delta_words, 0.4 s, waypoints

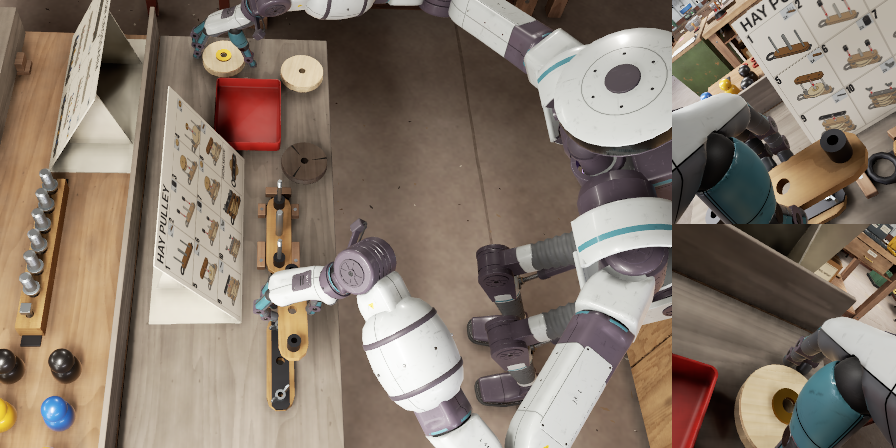R -161 1483 1369, 1 100 0, -97 1 23, 119, tips 21 -14 152, 33 130 154, 9 130 154. L 28 1353 611, 0 100 0, 100 0 4, 49, tips 23 -22 153, 34 -92 155, 8 -92 154. Base. Camera 1507, 7 86 51, 100 -8 0

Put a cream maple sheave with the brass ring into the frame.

R right 0 tipaway 0 close 8t500506501i500490501m500492500 L up 1 close 15t504460488i498520496m500520494 B500500500
